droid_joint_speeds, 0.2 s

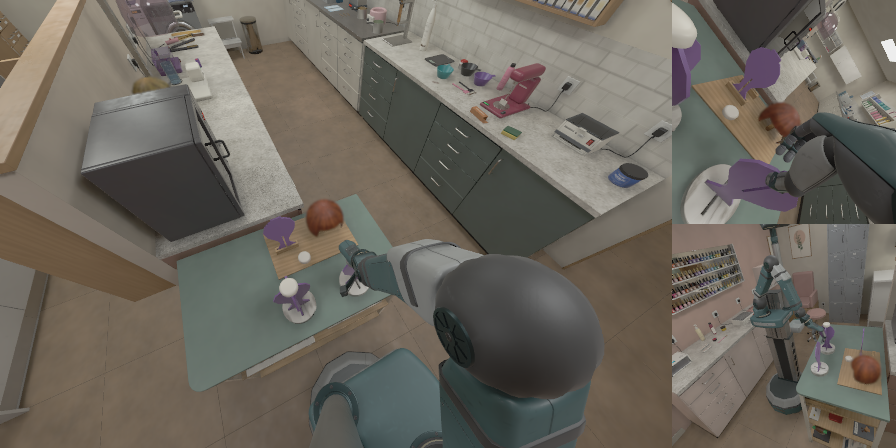R joints -78 31 128 -19 -17, 156 486 267, 18 5 -98, -2 100 4, 28, tips 15 25 125, 21 68 126, 4 68 125. Torso joints 852. Base. Head 63 57. Camera -28 235 970, 25 48 -84, 89 -46 0

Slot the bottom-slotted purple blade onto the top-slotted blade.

[-0.15, -0.13, -0.16, 0.32, 0.05, 0.71, 0.000, 0.000, 0.000, 0.000, 0.000, 0.000, 0.000, 0.000, 0.000, 0.000, 0.000, 0.000, 0.00, 0.00, 0.00]
